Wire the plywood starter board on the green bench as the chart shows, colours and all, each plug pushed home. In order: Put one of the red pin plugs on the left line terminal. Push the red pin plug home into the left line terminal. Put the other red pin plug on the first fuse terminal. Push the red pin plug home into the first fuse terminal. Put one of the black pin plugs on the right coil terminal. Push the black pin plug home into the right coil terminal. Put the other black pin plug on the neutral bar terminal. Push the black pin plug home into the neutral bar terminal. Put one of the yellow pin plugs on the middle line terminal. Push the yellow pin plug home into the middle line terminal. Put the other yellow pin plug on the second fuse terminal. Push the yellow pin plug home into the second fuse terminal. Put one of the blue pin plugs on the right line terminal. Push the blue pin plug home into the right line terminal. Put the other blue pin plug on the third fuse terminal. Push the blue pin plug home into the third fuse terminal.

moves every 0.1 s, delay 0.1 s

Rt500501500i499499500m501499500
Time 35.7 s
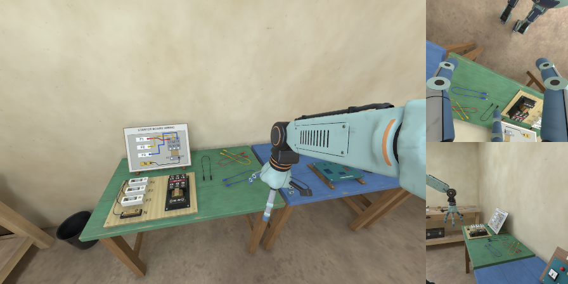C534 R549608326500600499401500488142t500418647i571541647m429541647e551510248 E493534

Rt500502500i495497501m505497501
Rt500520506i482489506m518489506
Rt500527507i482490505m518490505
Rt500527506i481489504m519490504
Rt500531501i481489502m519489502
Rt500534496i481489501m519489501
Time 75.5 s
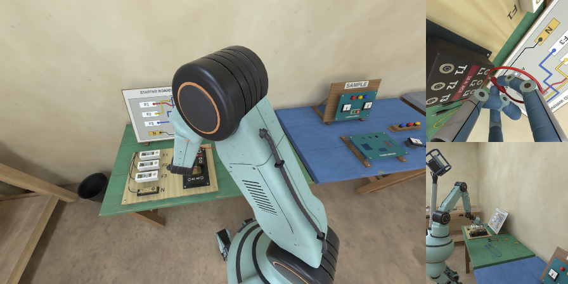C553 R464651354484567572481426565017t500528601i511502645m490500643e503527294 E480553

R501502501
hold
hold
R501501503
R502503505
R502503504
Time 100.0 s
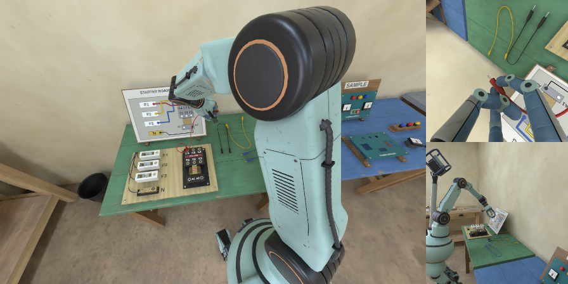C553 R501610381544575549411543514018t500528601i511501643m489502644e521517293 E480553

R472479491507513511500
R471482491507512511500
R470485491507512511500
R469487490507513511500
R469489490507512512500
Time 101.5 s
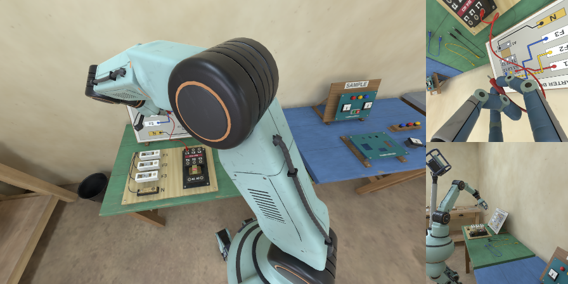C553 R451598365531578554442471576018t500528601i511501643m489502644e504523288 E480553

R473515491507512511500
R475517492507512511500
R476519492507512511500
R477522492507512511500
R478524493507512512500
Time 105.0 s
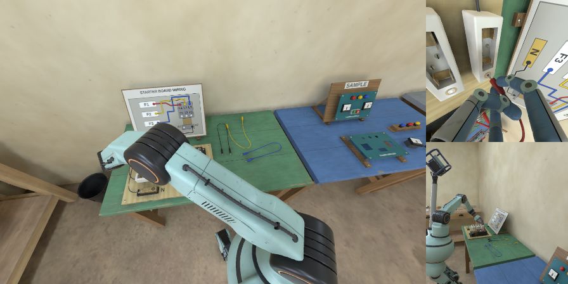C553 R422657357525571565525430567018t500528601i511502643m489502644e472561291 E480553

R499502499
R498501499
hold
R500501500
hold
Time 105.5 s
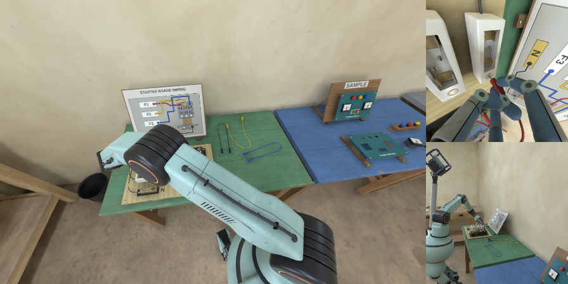C553 R422658357526572565525430567018t500528601i511502643m489502644e472562291 E480553

hold
R500503501499500501500
R500505501498500501500
R501506500498500501500
R500507500
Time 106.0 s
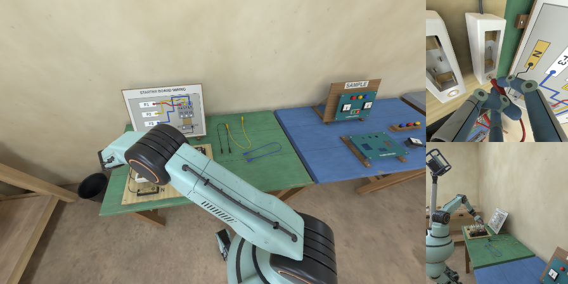C553 R422658357525573564526432568018t500528601i511503643m489503644e472562291 E480553

R500506500
R500505500
hold
hold
Ri497500498m503500498
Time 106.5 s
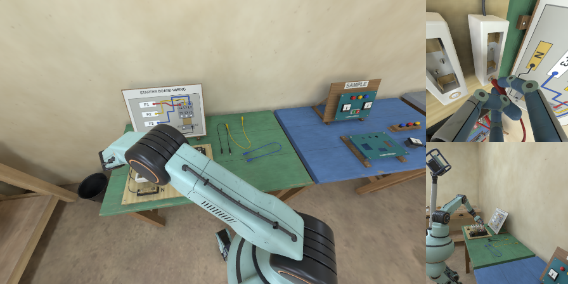C553 R422659357525573563526432569019t500528601i511504643m489504644e472562291 E480553

Ri507504499m493504499
Rt500500501i507504499m493504499
Ri508504499m492504499
Ri507504501m495503501
R500500500t500500501i501502503m500501502
Rt500500499i496499503m504500503
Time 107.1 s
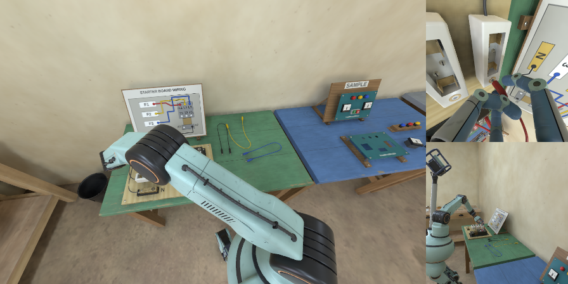C553 R422660357525573563526432569031t500528602i519509642m481509643e472563291 E480553

Rt500499498i494498502
Ri496499502
Rm502500501
hold
Rt500501501
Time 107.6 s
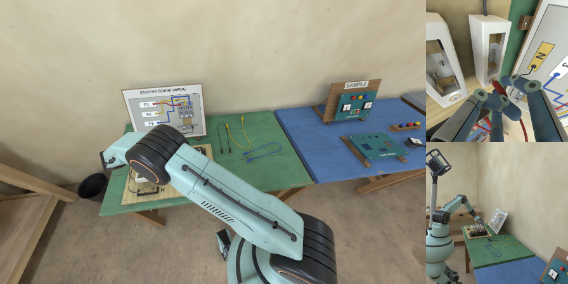C553 R422660357525573563526432569026t500527600i515509646m485509647e472563291 E480553

R500499500
R500495499t500501502
R499490497
R499488497
R499489497
hold
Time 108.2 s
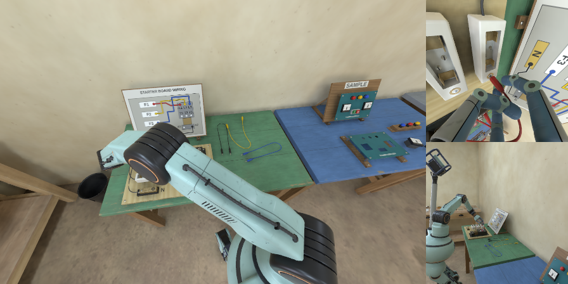C553 R422656356525573563526432569026t500529602i515509646m485509647e473560290 E480553

hold
hold
R500500500
hold
hold
Ri486492493m514492493
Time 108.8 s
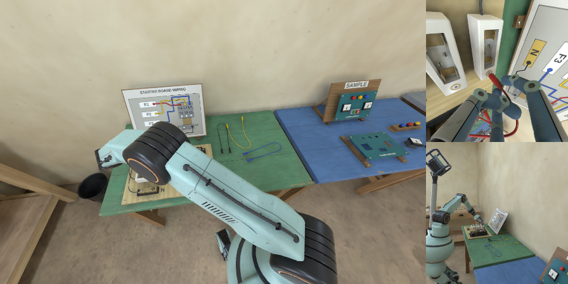C553 R422655355525573563526432569026t500529602i515509646m485509647e473560290 E480553

Ri484491491m516491491
Ri485491490m515491490
Ri484493490m515492490
Rm516494490
hold
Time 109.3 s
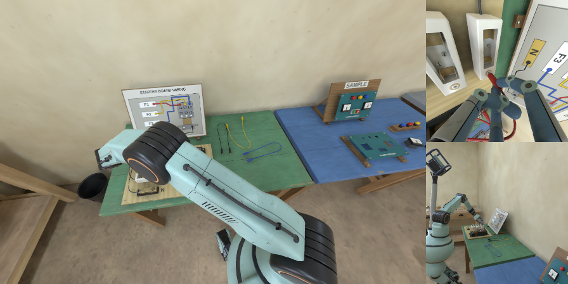C553 R422655355525573563526432569016t500529602i510502643m490502643e473559290 E480553

Ri485496491
hold
hold
R500503500
R500506501
R500508501
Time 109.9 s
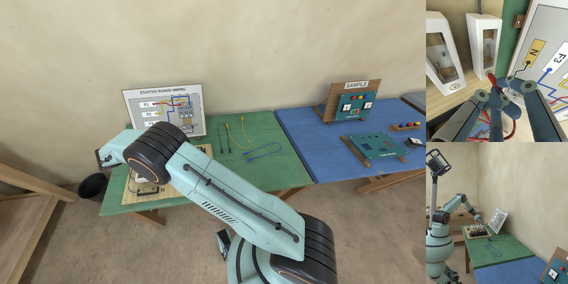C553 R421655356525573563526432569016t500529602i509502642m490502643e472560290 E480553

R500511500
R500512500t500499498
R500512500t500499499i485494491
hold
R500508500t500500501m516492490
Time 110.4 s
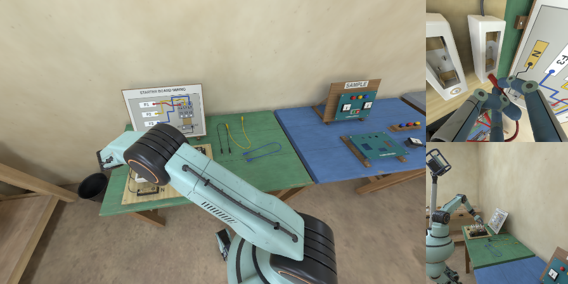C553 R421657356525573564526432568017t500528601i510504643m491505643e472561291 E480553

hold
hold
R500506500
R500503500
R500501500
R500500500
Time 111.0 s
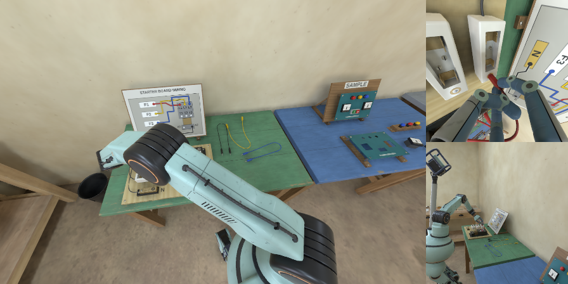C553 R421657356525573563526432569016t500528602i510504643m491504643e472561291 E480553

R500498499
R500497499
hold
hold
Rt500500501
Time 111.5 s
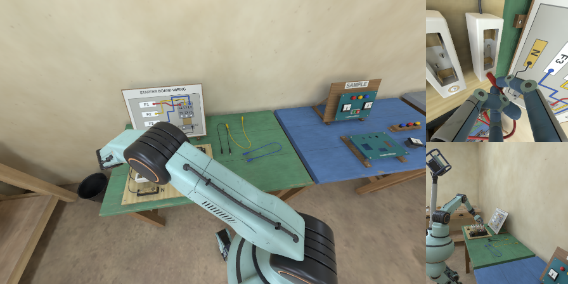C553 R422656356525573563526432569015t500528602i510501642m491501642e473560291 E480553

Rm515497491
Ri503503499m497502499
Rt500500498i507504499m493504499
Rt500500497i507504499m493504499
Ri508504499m492504499
Ri505505503m495505503
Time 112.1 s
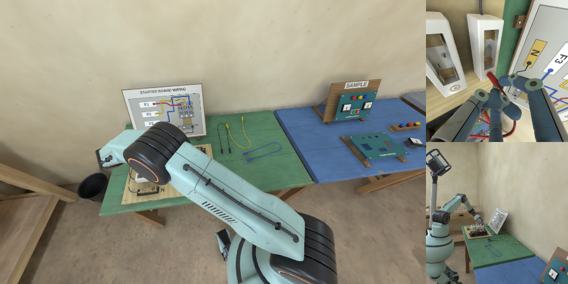C553 R422656356525573563526432569024t500528600i516504641m485504641e473560291 E480553

Rt500500501i499503504m499503504
Ri495501503m504502503
Rt500500502i496500503m503501503
Ri498501502
hold
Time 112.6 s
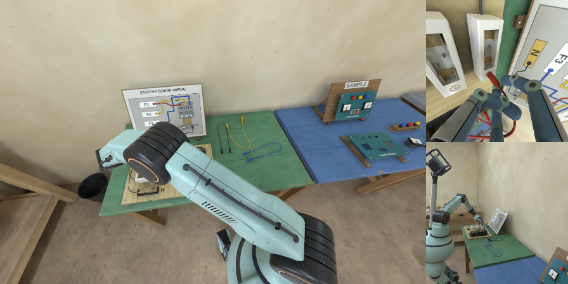C553 R422656356525573563526432569026t500528602i515508646m485508646e473560291 E480553

Rt500500501
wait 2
R496492490
R492484478
R495478468499500500500
R502476462497500500500
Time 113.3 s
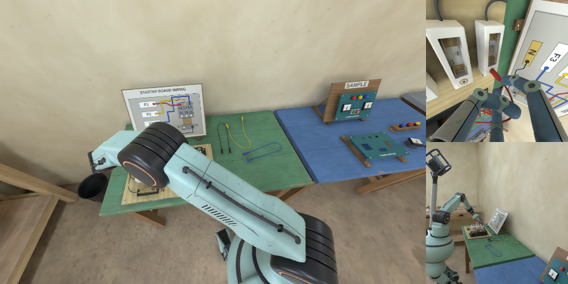C553 R420651349525574563526432569026t500528603i515509646m485508646e472557288 E480553

R509475460493499501500
R516475460489497501500
R523476463486497502500
R529477466484497502500
R536480470483496502500
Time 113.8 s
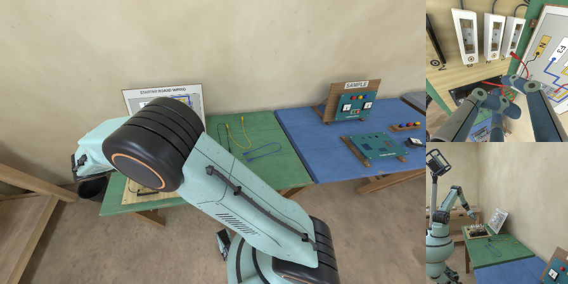C553 R428638328520584551524446581026t500528603i515509646m485508646e482537280 E480553

R541483476482496502500
R546487483482496502500
R548490489482496502500
R549495496482497502500
R550498501483497501500
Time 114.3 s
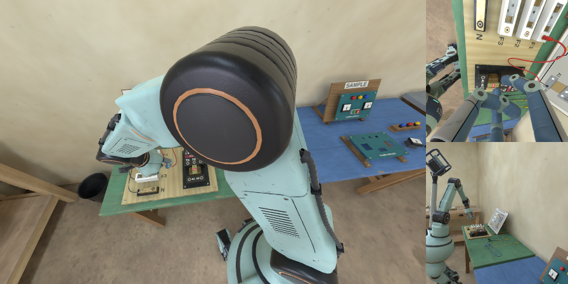C553 R451631317513597523518475595026t500528603i515509646m485508646e505518278 E480553

R547501506484496501500
R545504510485496502500
R542506514486497502500
R542508517487497501500
R541510520487497501500
